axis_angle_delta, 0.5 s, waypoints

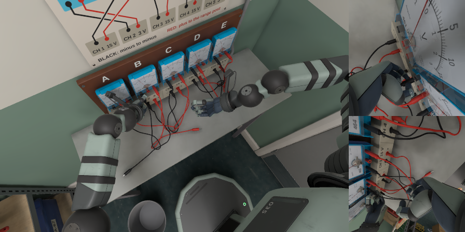R 459 -134 176, 64 77 -4, 1 -7 -100, 11, tips 14 23 91, 14 56 91, 5 36 62, -8 34 55. L 616 -40 139, 41 -87 -28, -7 -34 94, 1, tips 11 -29 89, 15 -48 92, 6 -38 53, -9 -36 46. Base. Camera 290 88 762, 29 -24 -93, -66 -75 -1

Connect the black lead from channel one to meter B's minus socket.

right position: -0.1 0.3 0.0; rotation: -0.53 -0.62 0.58 0.9; gripper: 1.1; thumb: -0.1 0.0 0.0; index: 0.0 0.1 0.0; middle: 0.0 0.0 0.0; ring: 0.0 0.0 0.1
left position: 0.9 -0.1 0.2; rotation: 0.89 -0.40 0.23 2.2; gripper: 0.0; thumb: 0.6 -1.6 -0.9; index: 0.4 1.8 -1.2; middle: 0.0 0.0 -0.1; ring: 0.0 0.0 0.0
base: 0.0 0.0 0.0
